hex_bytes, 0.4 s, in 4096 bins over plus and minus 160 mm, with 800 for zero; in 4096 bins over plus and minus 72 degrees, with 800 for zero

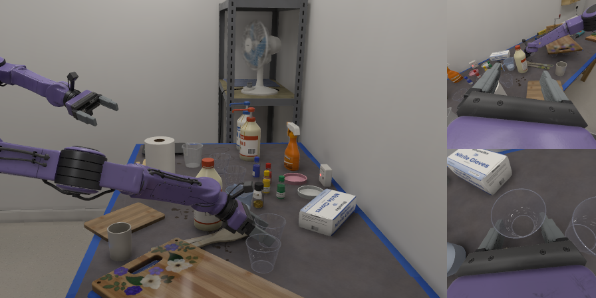R 123 552 993, 80 59 11, 13 0 -99, 72. L -378 283 1263, 84 20 -51, -55 36 -75, 83. Camera 1391, 0 30 95, 100 -1 0

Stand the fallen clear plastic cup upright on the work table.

8048058027FE8047FE1E78008008008008008001E4
